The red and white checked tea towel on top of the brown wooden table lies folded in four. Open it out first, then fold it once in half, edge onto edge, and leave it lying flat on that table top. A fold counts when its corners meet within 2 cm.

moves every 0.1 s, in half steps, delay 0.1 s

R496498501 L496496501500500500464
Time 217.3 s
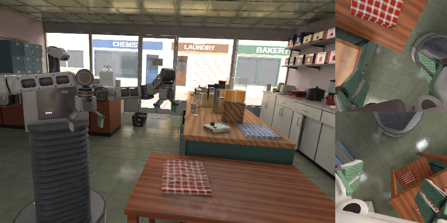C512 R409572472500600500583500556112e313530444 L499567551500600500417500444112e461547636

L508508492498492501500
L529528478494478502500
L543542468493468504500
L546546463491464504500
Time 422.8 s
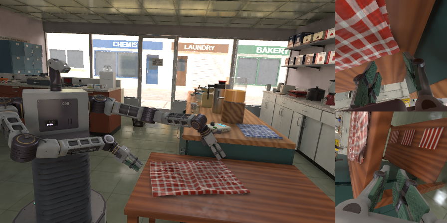C512 R462645526582555488445583508018e339597468 L579621527557582498495505600060e470583593

L394498491495492520500
L390500490495492520500
L390498490495492520500
L390498490493492522500
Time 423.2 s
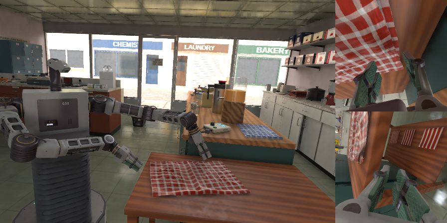C512 R462645526582555488445583508018e339597468 L556621525546589498489508599060e470582605

L389498488493492522500
L389498488495494522500
L390500490495494522500
L390500490493492522500
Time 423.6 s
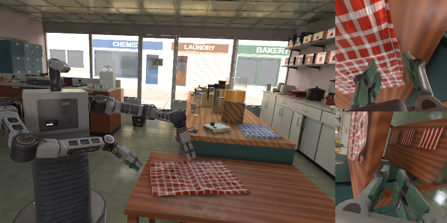C512 R462645526582555488445583508018e339597468 L533622523533594497483509598060e468581613

L392498489493492520500
L389498488495492520500
L389498488495492522500
L387498488493492522500
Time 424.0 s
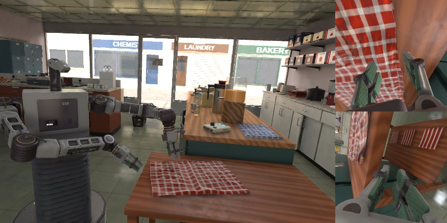C512 R462645526582555488445583508018e339597468 L511622521520598494475511596060e467580618

L390498490493492520500
L402496490494494518500e498492509
L421498490496496516500
L451496494497498511500
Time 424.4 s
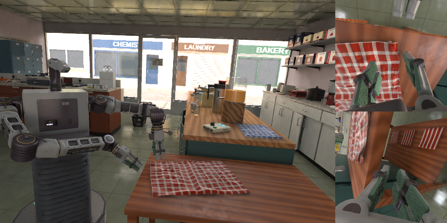C512 R462645526582555488445583508018e339597468 L490622519507599491469511595060e466579622

L479498497
hold
hold
hold
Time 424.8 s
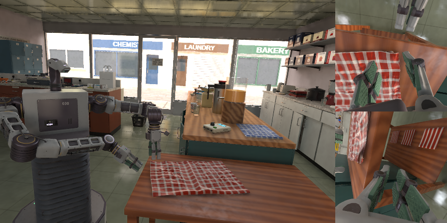C512 R462645526582555488445583508018e339597468 L486622518504599490468511594060e466578622

hold
hold
L499498498
L501498498
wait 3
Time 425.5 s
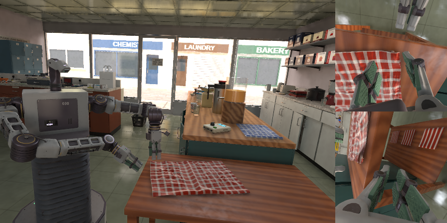C512 R462645526582555488445583508018e339597468 L486623518503599490468511594060e466579622

L494502510500484500476
L492506517502468499500
L491508521502462499500
L491510519501462502500
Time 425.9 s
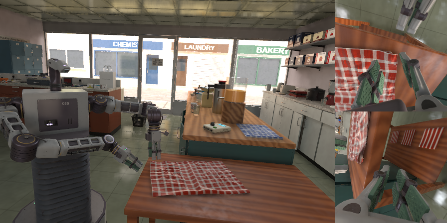C512 R462645526582555488445583508018e339597468 L486624520505600491455510589038e466578623

L492510519501462502500
L492510517500464500500
L495508512500478500500
L495508505
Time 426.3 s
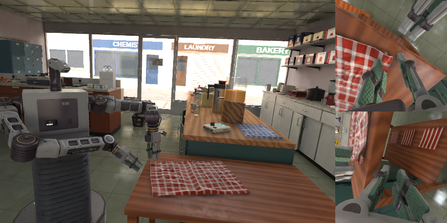C512 R462645526582555488445583508018e339597468 L484627524506600493433509574036e465576626

L496510501
L498510501
L498508501
L498506501
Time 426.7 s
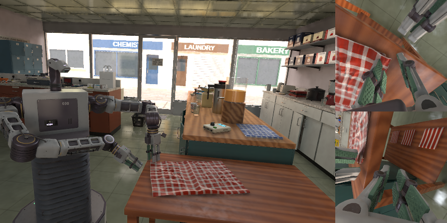C512 R462645526582555488445583508018e339597468 L484630524506600493432509573036e465576627

hold
L498498501
hold
hold
L498486501504500501500
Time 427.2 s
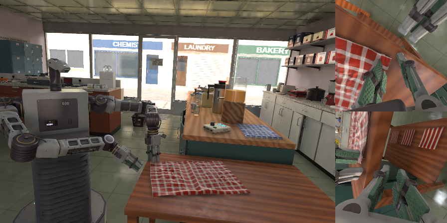C512 R462645526582555488445583508018e339597468 L484631524506600493432509573036e465576627

L498476499507500504500
L498478499
hold
hold
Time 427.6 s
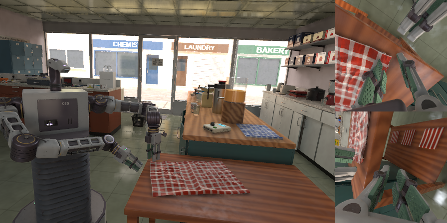C512 R462645526582555488445583508018e339597468 L484628524504600497432505573036e465578625

hold
L508498490500500500484
L516500481501500502500
L513502486
L503506495
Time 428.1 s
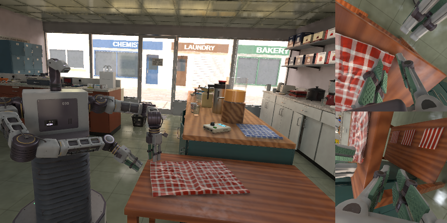C512 R462645526582555488445583508018e339597468 L486628522503600497432504573026e466579622

L499508502
L497508503
L498508501
L498508499
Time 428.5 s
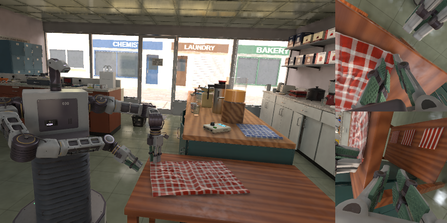C512 R462645526582555488445583508018e339597468 L487630521503600497432504573020e466580622

hold
hold
hold
L499498502
L498500501
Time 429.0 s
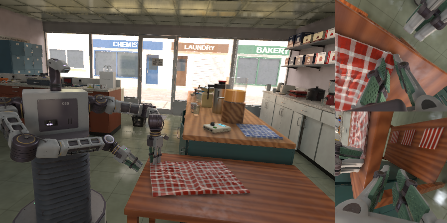C512 R462645526582555488445583508018e339597468 L487632521503600497432504573020e466581622

L498500501
L498502501
hold
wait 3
L498500501500500500490
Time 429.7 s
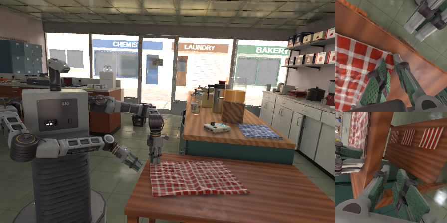C512 R462645526582555488445583508018e339597468 L487632521503600497432504573020e466581622

L498500501499500498490
L498500501501500498491
L496500501502500499495
hold
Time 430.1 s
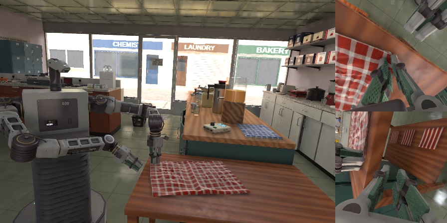C512 R462645526582555488445583508018e339597468 L487632521503600497432505573008e466581622

hold
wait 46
L498494501
L498490501
L496484501
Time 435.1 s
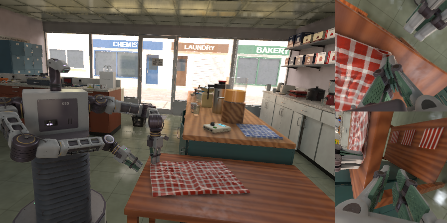C512 R462645526582555488445583508018e339597468 L487632521503600497432504573000e466581622

L496478501
L498472501
L498472501
L498480501
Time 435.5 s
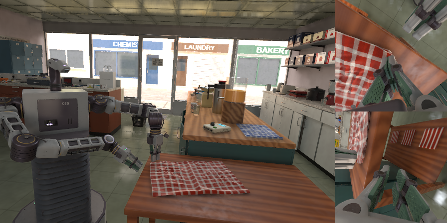C512 R462645526582555488445583508018e339597468 L487628521503600497432504573000e466580621

hold
hold
hold
L493492496500500500540
L487488491500500500540
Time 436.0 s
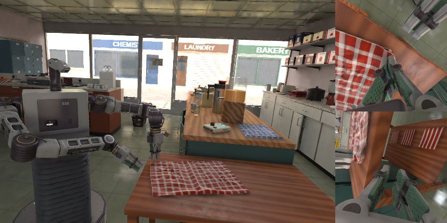C512 R462645526582555488445583508018e339597468 L487627521503600497432504573000e466580621

L485488490499500498540
L485488490499500498540
L487486491500500500540
L489486490500500500521
